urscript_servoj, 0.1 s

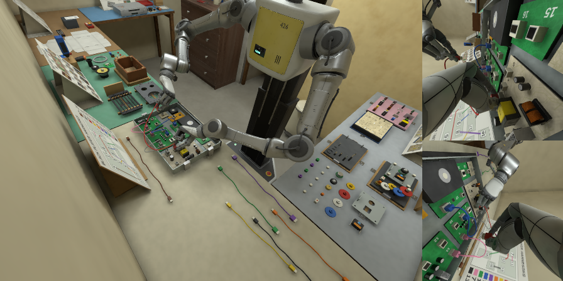R joints 18 63 -47 124 35 -25 -37, 582 -224 150, 74 4 -67, 0 100 6, 3, tips 16 36 134, 18 61 135, 7 49 68, -11 46 60. L joints 35 28 -74 95 -7 -28 -1, 601 -51 36, 74 -7 -67, 4 100 -7, 2, tips 16 -36 134, 17 -61 135, 7 -49 68, -11 -47 60. Torso joints 819. Base. Camera 896 491 760, -47 -48 -74, -77 63 7
servoj([0.3218, 1.1064, -0.8167, 2.1673, 0.6192, -0.4408, -0.6418]) # right
rq_move(248) # right
set_thumb([0.016, 0.036, 0.134]) # right
set_index([0.018, 0.061, 0.135]) # right
set_middle([0.007, 0.049, 0.068]) # right
set_ring([-0.011, 0.046, 0.060]) # right
servoj([0.6131, 0.4892, -1.2959, 1.6539, -0.1280, -0.4966, -0.0143]) # left
rq_move(249) # left
set_thumb([0.016, -0.036, 0.134]) # left
set_index([0.017, -0.061, 0.135]) # left
set_middle([0.007, -0.049, 0.068]) # left
set_ring([-0.011, -0.047, 0.060]) # left
set_torso([0.819])
set_base([0.000, 0.000, 0.0000])

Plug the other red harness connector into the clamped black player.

servoj([0.3253, 1.1077, -0.8179, 2.1663, 0.6232, -0.4405, -0.6420]) # right
rq_move(255) # right
set_thumb([0.021, 0.076, 0.114]) # right
set_index([0.025, 0.023, 0.112]) # right
set_middle([0.007, 0.048, 0.068]) # right
servoj([0.6018, 0.4816, -1.2887, 1.6264, -0.1349, -0.4699, -0.0139]) # left
rq_move(255) # left
set_thumb([0.021, -0.076, 0.114]) # left
set_index([0.026, -0.023, 0.112]) # left
set_middle([0.007, -0.049, 0.067]) # left
